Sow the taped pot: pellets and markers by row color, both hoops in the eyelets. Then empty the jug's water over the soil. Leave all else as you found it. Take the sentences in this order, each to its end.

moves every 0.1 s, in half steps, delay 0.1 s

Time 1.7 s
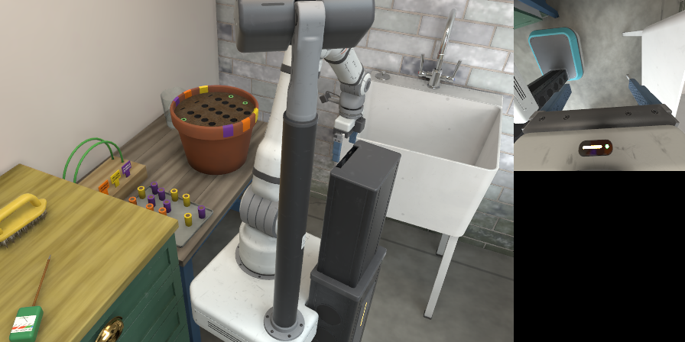C538 R566698534500600499555501583110e525581473

hold
B499500497
B498500489
B495500476
R502500500 B492500460
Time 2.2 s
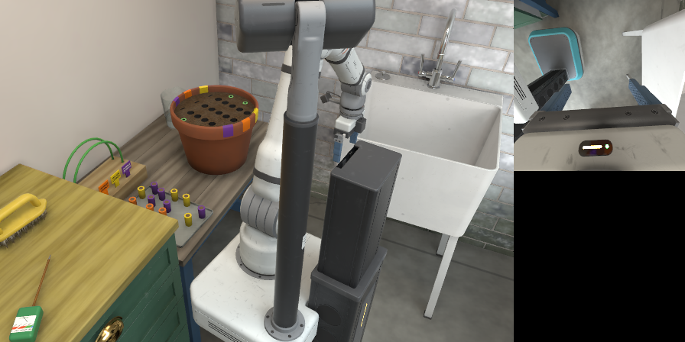C538 R567698533500600499556501583110e525581473

B489501444
R504500497 B488501429
B486502416
B485503405
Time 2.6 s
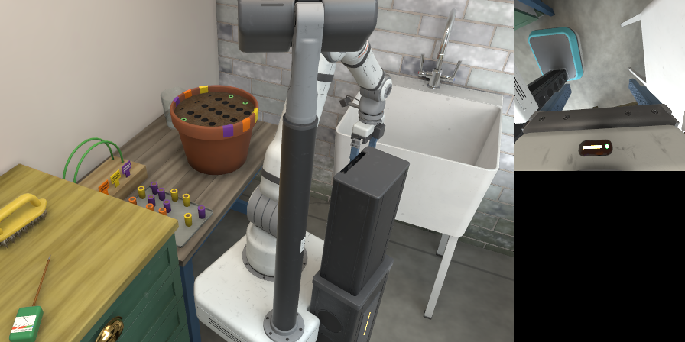C538 R581699525500600499564501577110e532581470

B484503395
R502500500 B483504389
R502500500500502500500 B481507387
B481506388
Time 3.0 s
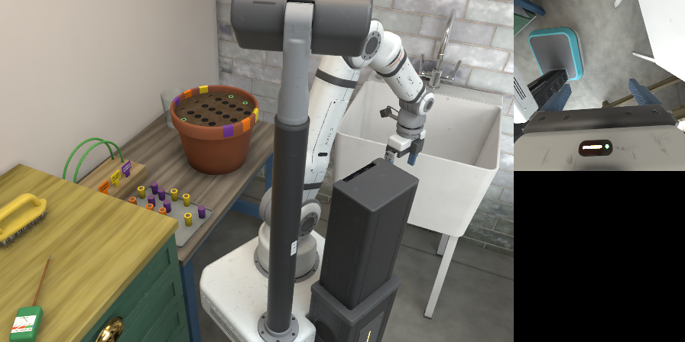C538 R605699505500600499579501561110e544581463

B484505391
R501504508 B482510403
B483510415
B486508422
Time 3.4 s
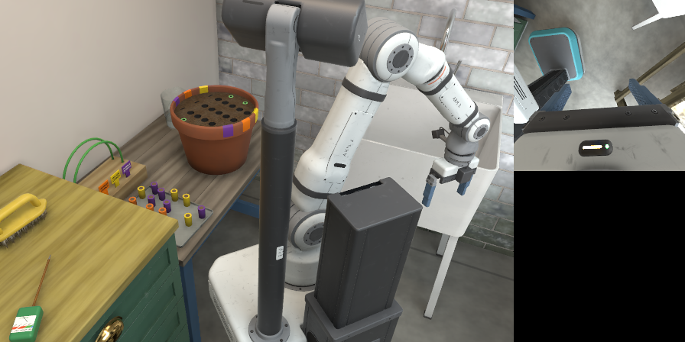C538 R626698475500600500593500537110e557581451

R504506512 B485513437
R493496493 B487513452
B492510464
R506506511498498500500 B495513473
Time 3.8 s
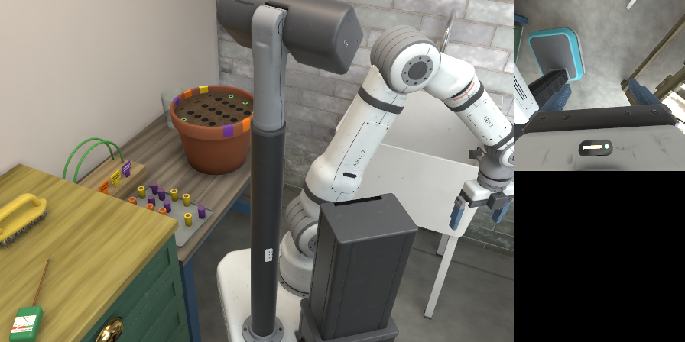C538 R636698453500600500598500520110e564581440

B497514483
B501513488
R503502506 B507514486
B516514477
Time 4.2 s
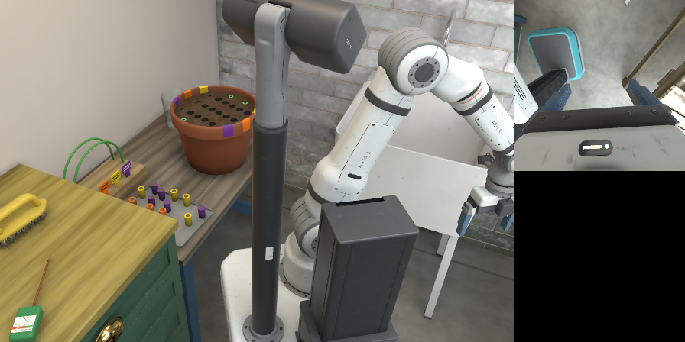C538 R638699450500600500598500518110e566581437

B525513462
R500500502 B533512443
B540510422
R500500498 B547508406
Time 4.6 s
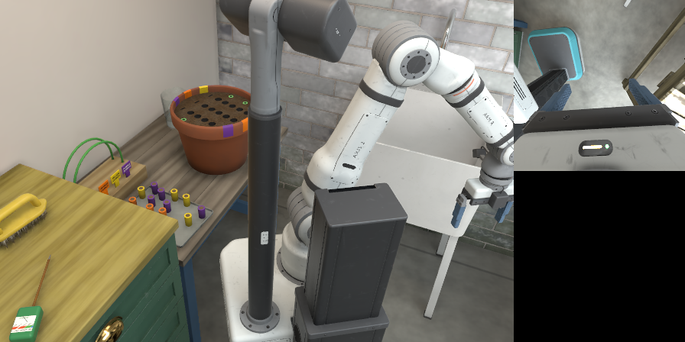C538 R637698457500600500599500515110e565581445

R500500498 B553506392
R502502500 B558504382
R500500498 B562503374
R500500498500502500500 B565500367
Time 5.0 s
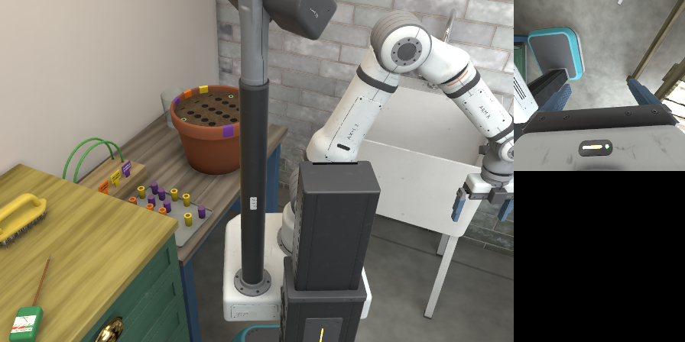C538 R640698460500600500600500500110e566581459

B565500366
B564499365
B564495368
B560495378
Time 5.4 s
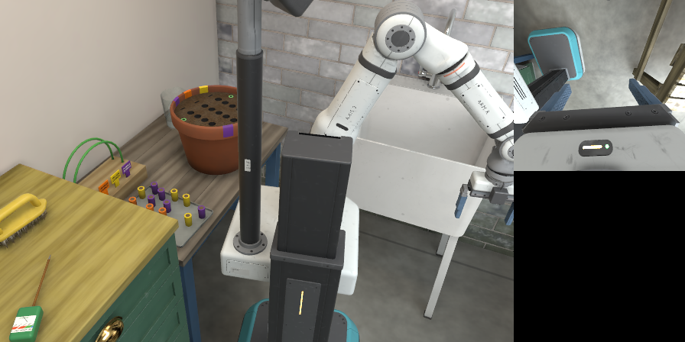C538 R643698458500600500597500476110e571581475

B553499392
B548495402
R509502503 B541494418
B531497433
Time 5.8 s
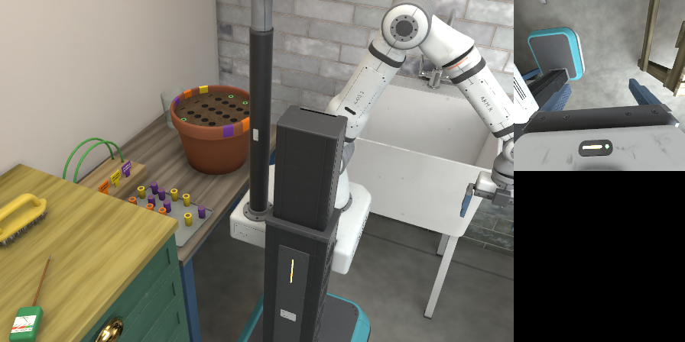C538 R646699457499600500590500457110e579581488

R491496497 B523495448
R504502501500498500500 B515494467
hold
B502494495
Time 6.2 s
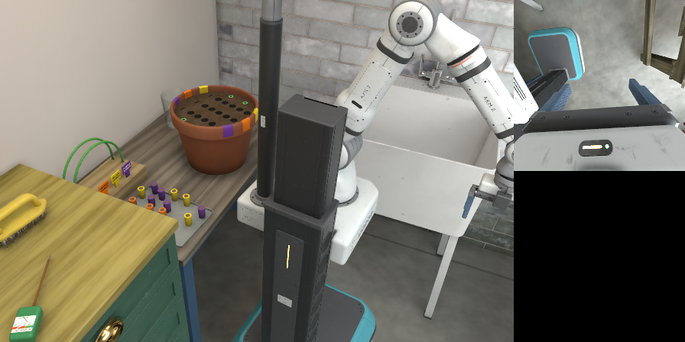C538 R645699455499600500585500448110e583581493

R500500500 B501494506
B503494517
B504494531
R500498502 B505494546
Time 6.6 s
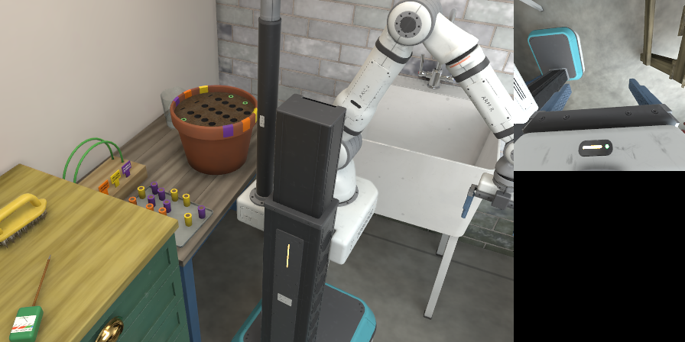C538 R645699456500600500586500448110e583581494

B505494559
B506494569
R500500502 B507494578
B508493588
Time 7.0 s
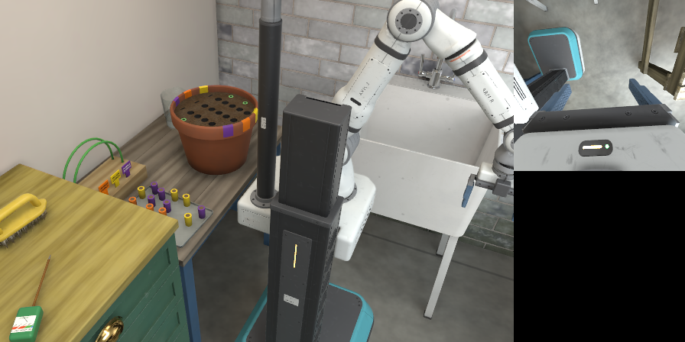C538 R650698468500600500590500457110e584581499

B510493597
R500500502500498500500 B510493606
B511492615
B510492623
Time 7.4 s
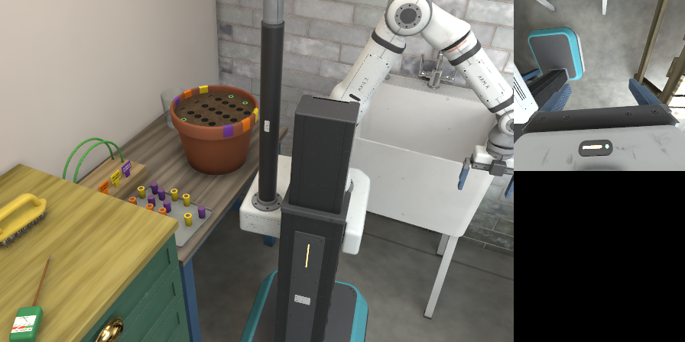C538 R654698490500600500597500474110e584581508

B511491628
B511491632
B510490634
B510489638
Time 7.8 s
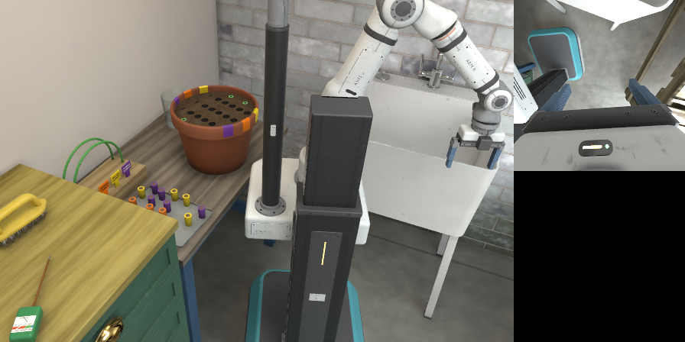C538 R655698519500600500600500497110e582581521

B509489638
R500500500 B509488638
B509488641
B508487638
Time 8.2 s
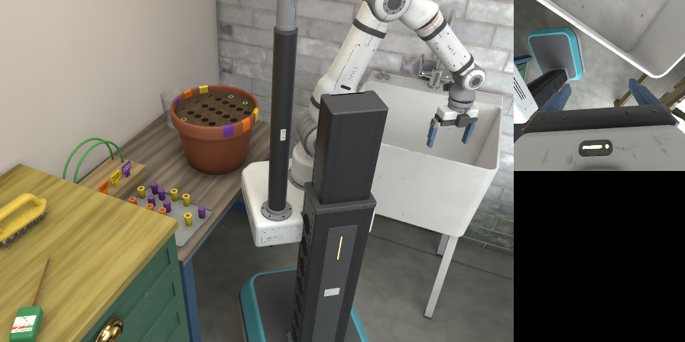C538 R647699549500600500598500522110e577581533

R500500500 B507486633
B508488627
R494498503500500500500 B508488623
B505484611
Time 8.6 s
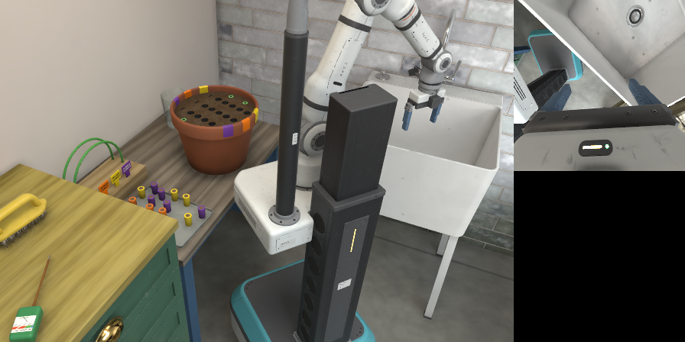C538 R632698577500600499589500546110e568581543

R512504496 B507487597
B508489590
B507485582
R512504498 B507486574
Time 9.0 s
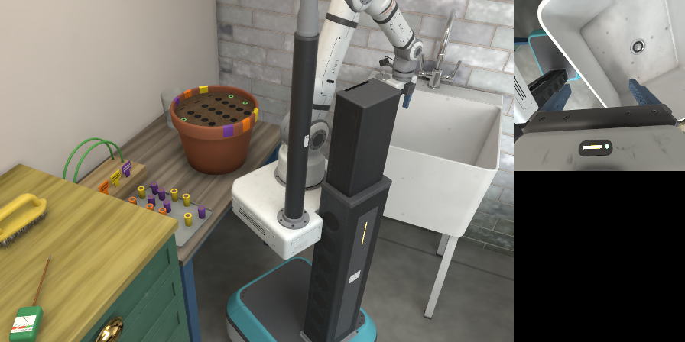C538 R618698594500600499578500563110e562581549

B508487567
B506485557
B505485545
R502500498 B504486535
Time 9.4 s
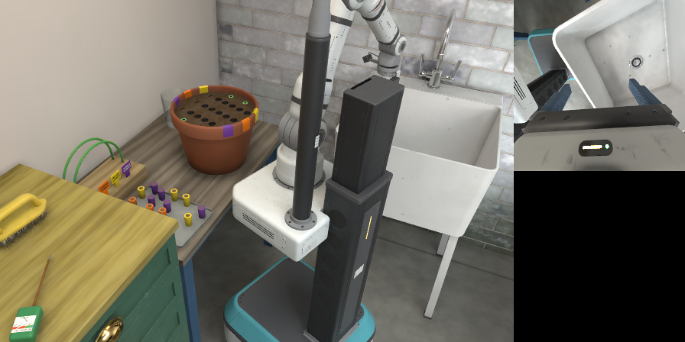C538 R608699604500600499570501572110e556581552

hold
R504502497500502500500
R504502497
hold
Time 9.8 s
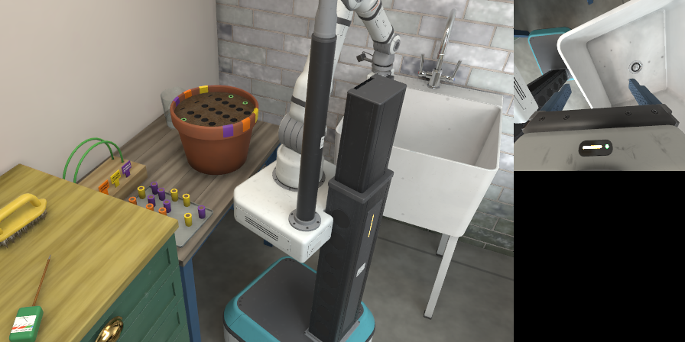C538 R604699606500600499567501574110e554581552

hold
hold
hold
hold
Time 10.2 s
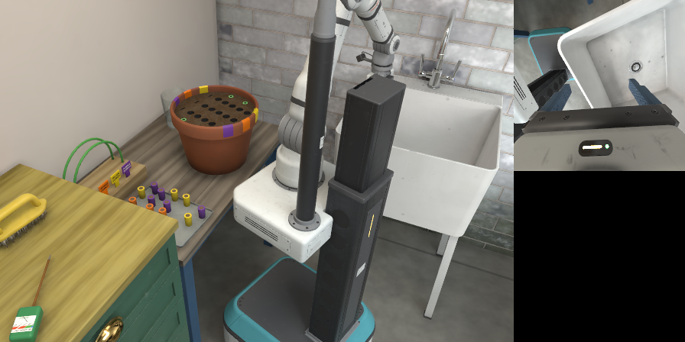C538 R604698606500600499567500574110e555581552

hold
R488498502 B500500500
R472496504500500500490
R448492506500498500500
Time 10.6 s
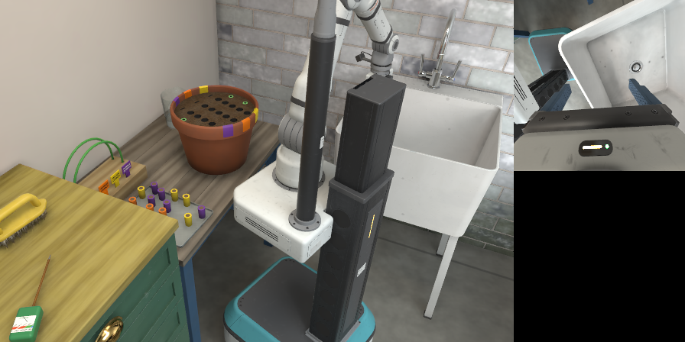C538 R603698606500600499567500574110e554581552

R421490510500496500480
R399488515500496500500
R393486512500496502484
R387484513500496502500
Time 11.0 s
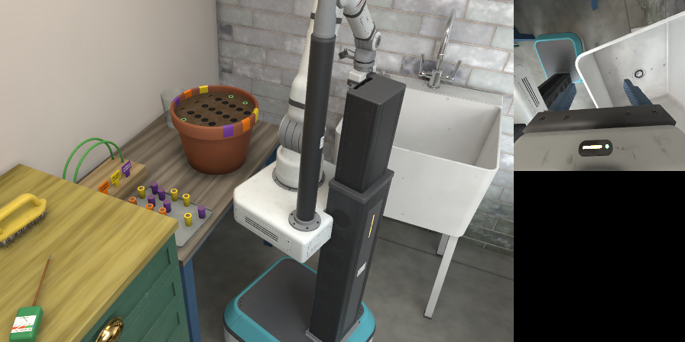C538 R587696608500600499565500576085e547579549

R382484511500496500491
R384484507500496500500
R385484501500496502492
R386486497
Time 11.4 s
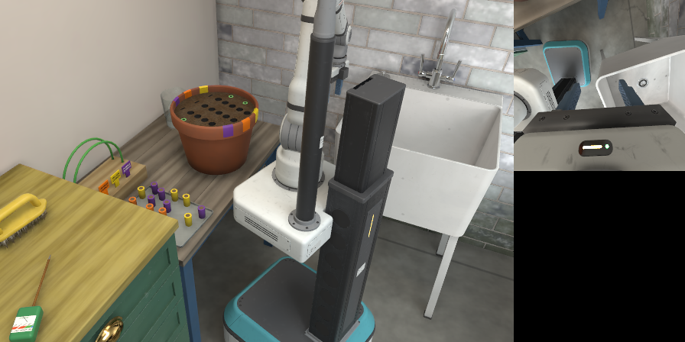C538 R563693610501600499563500578067e538577542

R386486493500496502493
R385484487500496502500
R384484481500496502494
R385484475500496502500
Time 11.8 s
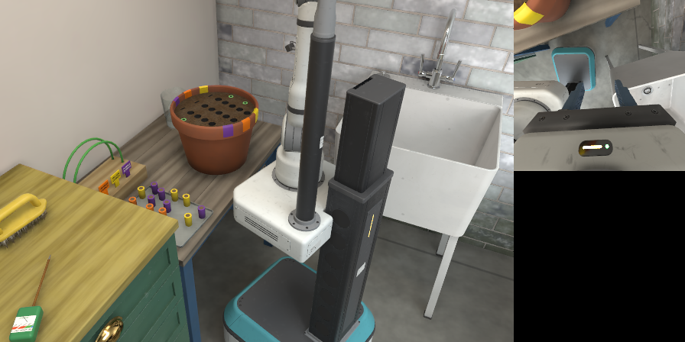C538 R541690608501600500561500579052e533576534

R388486470500496502495
R389486464500496502500
R393486457498496502496
R394486453498496502500
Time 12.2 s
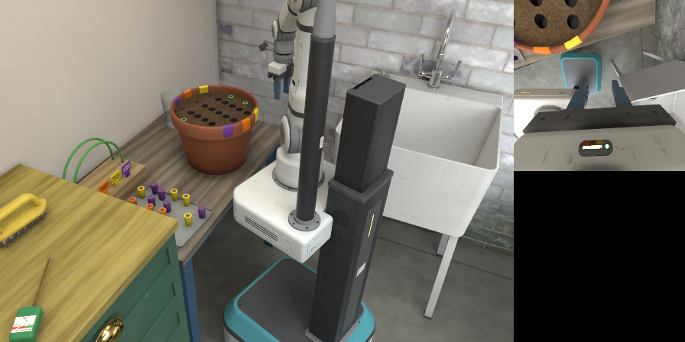C538 R518687602501600500559499581042e532576526

R395486449498496502500
R398486442500496502500
R401486436500496502496
R405488431498496502500
